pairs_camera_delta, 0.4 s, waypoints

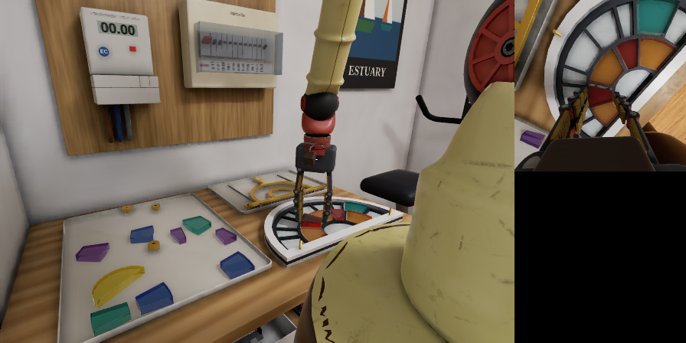R 143 107 703, 0 96 30, 94 10 -33, 52. Base. Camera 361, 0 -96 -30

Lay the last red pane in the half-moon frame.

position x=+0 y=+6 z=+2 rotation rx=+0.1 ry=-0.1 rz=+0.4 grip=-5 | base forward=+0 left=+0 turn_left=+0.0
